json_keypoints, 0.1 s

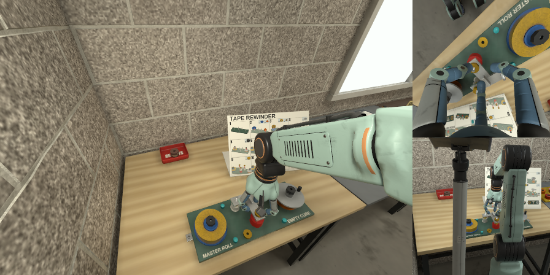R 354 24 125, 0 0 -100, 79 61 0, 38, tips 0 -27 146, 24 14 146, -24 14 147. Base. Camera 65 204 619, 81 -5 -58, -6 -100 0
{"arm": {"points": [354.0, 24.5, 244.9, 330.5, 6.6, 125.1, 376.5, 42.3, 124.8], "thumb": [0.0, -26.6, 146.4], "index": [23.9, 13.6, 146.4], "middle": [-23.5, 13.6, 146.9]}, "base": [0.0, 0.0, 0.000]}

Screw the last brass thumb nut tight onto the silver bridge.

{"arm": {"points": [337.4, 34.8, 237.6, 323.6, 8.7, 117.7, 350.4, 60.3, 117.5], "thumb": [0.0, -26.5, 146.3], "index": [23.9, 13.9, 146.4], "middle": [-23.4, 13.5, 146.9]}}
